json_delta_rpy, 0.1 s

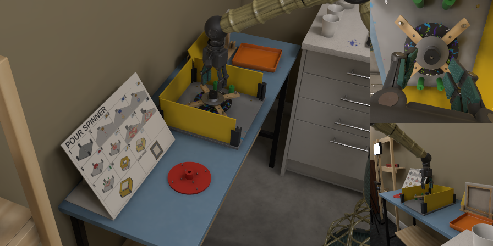R 800 -81 136, 1 0 -100, 96 -29 1, 60. Base. Camera 331 1327 1173, 30 -71 -64, -92 -38 -1

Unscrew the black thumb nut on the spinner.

{"arm": {"position": {"x": 0.5, "y": 1.5, "z": -7.2}, "grip": 0.43}}
